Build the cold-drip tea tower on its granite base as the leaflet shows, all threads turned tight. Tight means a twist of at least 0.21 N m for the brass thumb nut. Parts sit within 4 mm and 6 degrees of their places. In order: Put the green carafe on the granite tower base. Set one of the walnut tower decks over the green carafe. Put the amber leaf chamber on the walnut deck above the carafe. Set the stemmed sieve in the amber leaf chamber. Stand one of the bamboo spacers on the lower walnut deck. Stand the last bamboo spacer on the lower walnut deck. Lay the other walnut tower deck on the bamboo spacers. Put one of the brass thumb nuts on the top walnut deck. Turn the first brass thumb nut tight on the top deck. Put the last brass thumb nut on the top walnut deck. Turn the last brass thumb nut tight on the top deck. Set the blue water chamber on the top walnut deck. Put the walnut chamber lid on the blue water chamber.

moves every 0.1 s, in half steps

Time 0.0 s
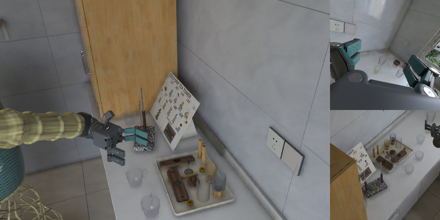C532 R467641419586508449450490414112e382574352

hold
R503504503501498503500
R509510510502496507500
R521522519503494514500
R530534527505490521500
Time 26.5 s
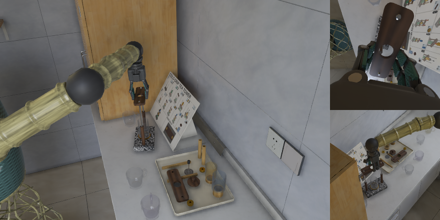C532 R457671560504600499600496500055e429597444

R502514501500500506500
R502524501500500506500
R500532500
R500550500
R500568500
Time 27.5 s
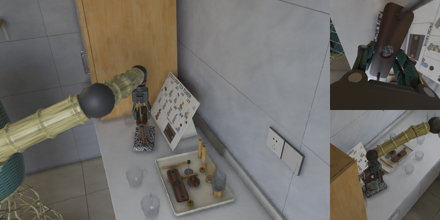C532 R457702560500600499600500500055e435612447

R500528500
R500514500
R500504500500500500513
hold
R500500500
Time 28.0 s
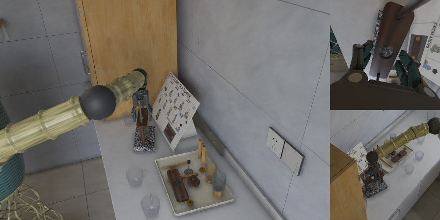C532 R457705560499600499600501500069e436614447

hold
hold
hold
hold
R500484500
R500466500
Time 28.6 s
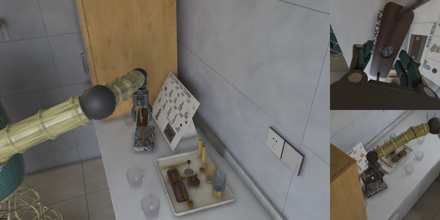C532 R457703560499600499600501500068e436613447

R498440499
R498420499
R497402497500502500500
R492396493500506500500
R486396486501510498500
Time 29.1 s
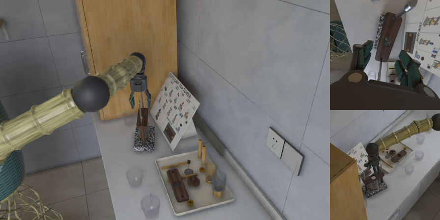C532 R457681559500600499600500498068e432603443

R481400478501514498500
R469414462501522496500
R461436451502530494503
R460466444502534494500
R464492443502536494500
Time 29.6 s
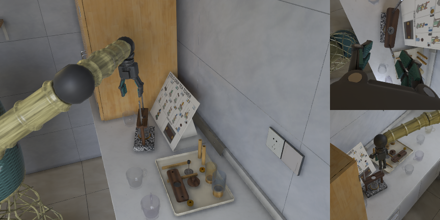C532 R448661548504600501597496475071e425588430

R478510446502534494500
R493516450502534494500
R510522452502536494500
R519524456502536494500
R531526458502536494500
